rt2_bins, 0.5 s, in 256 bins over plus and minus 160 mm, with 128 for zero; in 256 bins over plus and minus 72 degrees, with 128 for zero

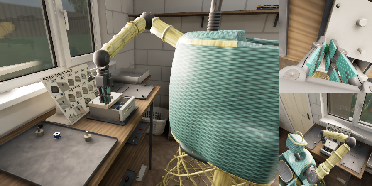R 525 171 1030, 0 0 -100, 27 -96 0, 11. Base. Camera -110 729 1397, 54 -76 -37, -81 -58 -1

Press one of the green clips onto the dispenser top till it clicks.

0 128 128 120 128 128 128 255 128 128 128
